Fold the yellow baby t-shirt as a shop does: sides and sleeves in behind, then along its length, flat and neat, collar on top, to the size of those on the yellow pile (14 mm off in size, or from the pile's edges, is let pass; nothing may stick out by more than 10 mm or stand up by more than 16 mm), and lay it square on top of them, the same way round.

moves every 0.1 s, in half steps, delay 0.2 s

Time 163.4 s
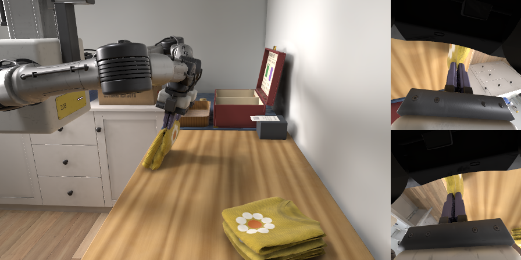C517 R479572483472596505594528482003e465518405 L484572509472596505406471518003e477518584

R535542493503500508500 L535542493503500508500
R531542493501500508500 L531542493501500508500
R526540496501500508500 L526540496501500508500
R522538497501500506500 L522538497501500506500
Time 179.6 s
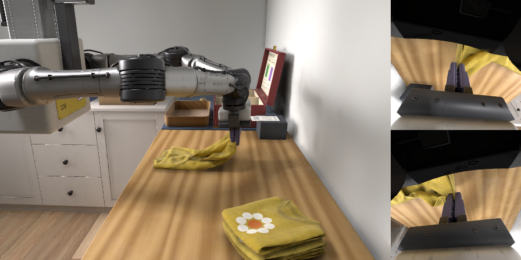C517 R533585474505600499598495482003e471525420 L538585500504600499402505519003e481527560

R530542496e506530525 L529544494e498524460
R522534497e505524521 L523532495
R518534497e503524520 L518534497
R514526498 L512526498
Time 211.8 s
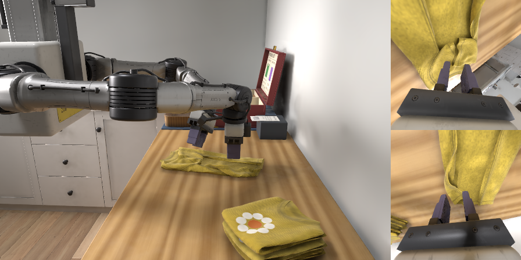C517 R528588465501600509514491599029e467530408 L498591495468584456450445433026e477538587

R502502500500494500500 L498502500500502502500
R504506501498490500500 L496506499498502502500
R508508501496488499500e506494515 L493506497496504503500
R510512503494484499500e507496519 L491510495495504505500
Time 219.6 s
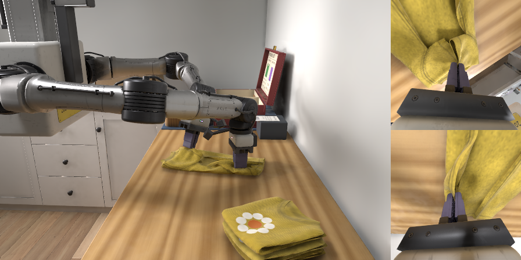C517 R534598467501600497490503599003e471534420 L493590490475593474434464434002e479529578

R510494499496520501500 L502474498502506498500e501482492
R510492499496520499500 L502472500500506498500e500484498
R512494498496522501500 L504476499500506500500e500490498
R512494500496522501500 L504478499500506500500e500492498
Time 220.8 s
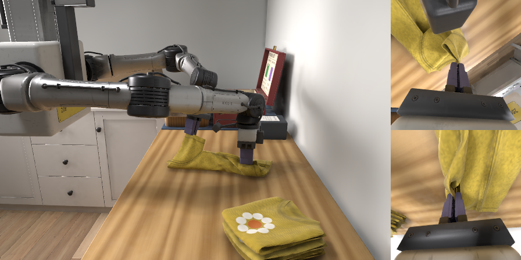C517 R538596467498600492522508597003e472534426 L494579490474594478428466439002e479523576

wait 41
L502500502
L505502503500502502500
L507504507498502502500
R500500502498502500500 L507504509497502505500
L512506512495500505500
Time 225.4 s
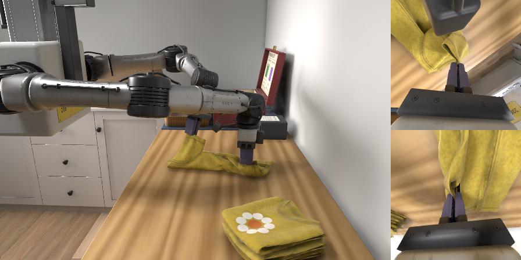C517 R538595467498600492522508597003e472534426 L495579490473594477428465440002e479524577

R503500504498502500500 L514510514495502505500
R502500502 L514512516495502505500
R500502502498502500500 L514514516495502507500
R500502502 L514516516495500507500
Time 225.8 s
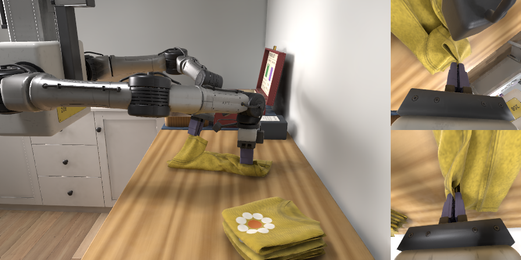C517 R539595467498600491523510597003e473534428 L498581493469592474429460442002e479527579

R501502504498502500500 L512518514495502507500
R501502504 L512518512495502507500
R501502504498502500500 L512520512495502507500
R502502502 L510520513495500505500
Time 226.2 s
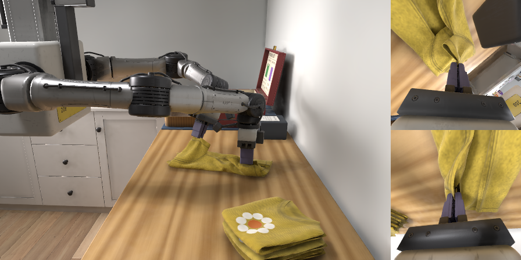C517 R539596468497599489524511596003e473534429 L500585496464589471431454444002e479532581

R502502502 L508522511495500505500
R500502502498502500500 L510522511495502505500
R500502502 L509522509495502507500
R500502502498502500500 L507522509497500507500
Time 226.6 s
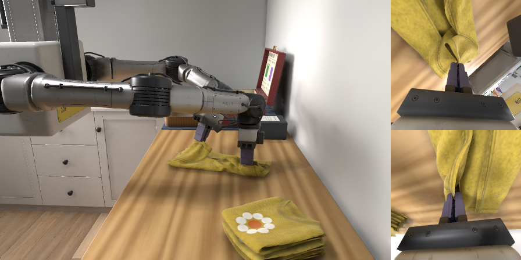C517 R539596468497599488525512596003e473535430 L503589499461586468432450447002e478537582

R500502502 L505524509497500505500
R500502502498502500500 L505524507497500505500
R500502502 L505524507497500505500e500512498
L505520505497500505500
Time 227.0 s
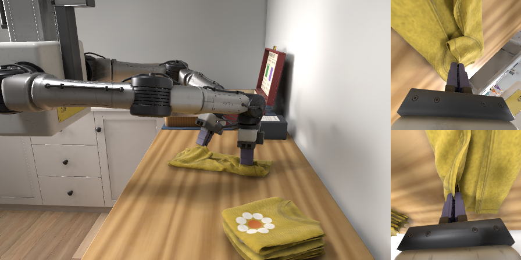C517 R539597469497599487526513596003e473535431 L504594501457584466434445448002e478541582

R500502500500502500500 L503516504
L502510502498500502500
L500506500
hold
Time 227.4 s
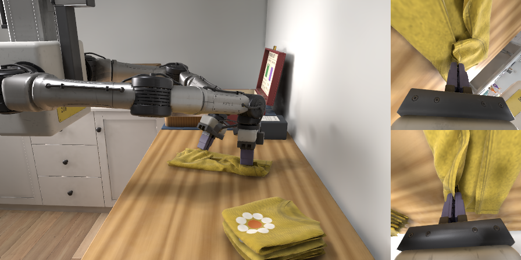C517 R539597469497599487527513595003e473535432 L505598501455582465436443449002e478543582

L500502500
hold
hold
hold
L500502500
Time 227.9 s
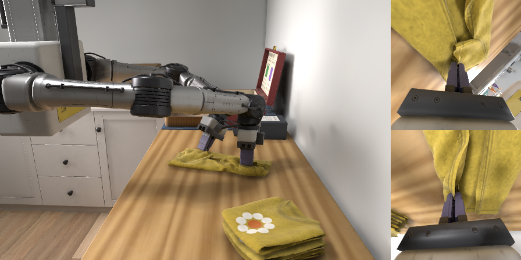C517 R539597469497599487527513595003e473535432 L505598501455582465436443449002e478543582

L500506500
L500510500
L500514500
L500514500
L500512500
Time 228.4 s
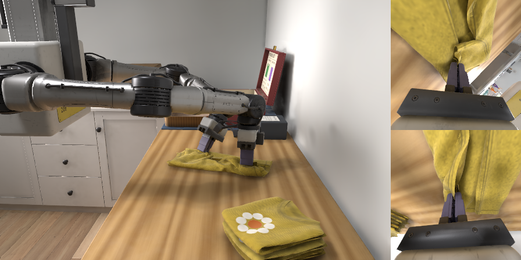C517 R539597469497599487527513595003e473535432 L505600501455582465436443449002e478544582

L500510500
L500508500
L500506500
R502500500
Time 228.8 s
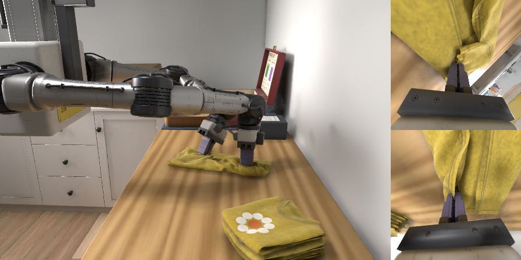C517 R539597469497599487527513595003e473535432 L505602501455582465436443449002e478545581

R502500500500500498500
R504500497499502496500
R507500495499502496500
R509500495501502494500
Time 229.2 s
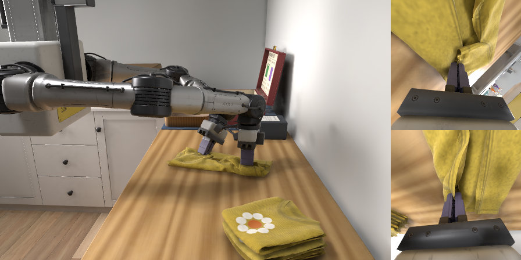C517 R540597469498599487528513595003e473535432 L505602501455582465436443449002e478546581

R512500496503502492500
R511500492501502490500
R513500492501504490500
R513500494501504492500
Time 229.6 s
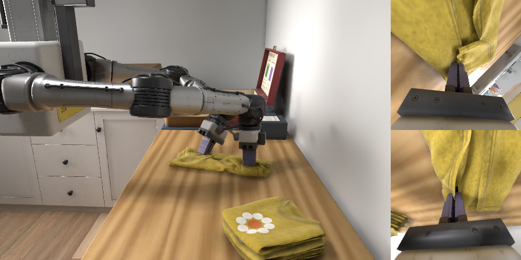C517 R542597467503599488530511595003e473535430 L505602501455582465436443449002e478546581

R511500494503502492500
R511502494503502490500
R513502492503502490500
R513502494501500490500
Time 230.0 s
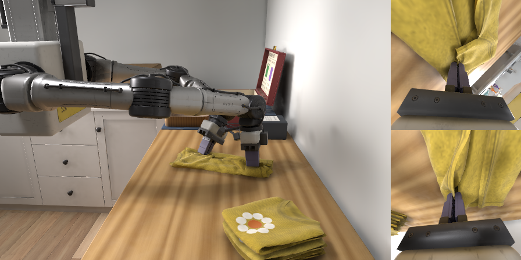C517 R544598466509599489532508594003e473535428 L505602501455582465436443449002e478546581

R514500496501500490500e499490496
R512500496501502490500e497492492
R510500497501502492500e499498494
R505502495e499504496
